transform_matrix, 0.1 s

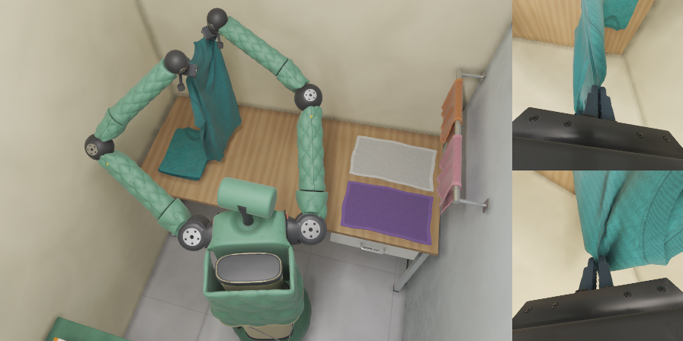R 920 153 1550, 50 28 -82, -48 88 0, 6. L 673 244 1570, 58 4 -82, 22 96 20, 2. Base. Camera -564 -154 2698, 54 8 -84, 0 -100 -10
right matrix: -0.719 -0.480 0.503 0.920 -0.393 0.877 0.275 0.153 -0.574 0.000 -0.819 1.550; gripper: 0.006
left matrix: -0.786 0.219 0.578 0.673 0.292 0.956 0.035 0.244 -0.545 0.196 -0.815 1.570; gripper: 0.002
base: 0.000 0.000 0.000

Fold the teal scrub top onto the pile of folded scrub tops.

right matrix: -0.701 -0.518 0.490 0.912 -0.425 0.856 0.296 0.187 -0.572 -0.001 -0.820 1.551; gripper: 0.007
left matrix: -0.801 0.178 0.572 0.661 0.261 0.963 0.066 0.266 -0.539 0.202 -0.818 1.570; gripper: 0.000
base: 0.002 0.005 -0.036
